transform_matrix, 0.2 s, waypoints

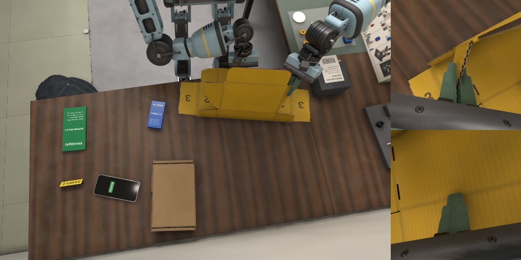R 348 134 18, 56 11 -82, -14 -96 -22, 0. L 458 255 144, 51 -29 -81, -71 -67 -21, 2. Base. Camera 810 -111 1008, -26 3 -96, 8 100 1
right matrix: 0.814 -0.140 0.564 0.348 -0.241 -0.965 0.107 0.134 0.529 -0.223 -0.819 0.018; gripper: 0.000
left matrix: 0.479 -0.714 0.511 0.458 -0.687 -0.667 -0.288 0.255 0.546 -0.213 -0.810 0.144; gripper: 0.002
base: 0.000 0.000 0.000

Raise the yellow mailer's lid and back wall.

right matrix: 0.824 -0.145 0.548 0.347 -0.235 -0.967 0.099 0.133 0.516 -0.210 -0.830 0.009
left matrix: 0.405 -0.683 0.608 0.437 -0.672 -0.673 -0.309 0.259 0.621 -0.284 -0.731 0.122; gripper: 0.000
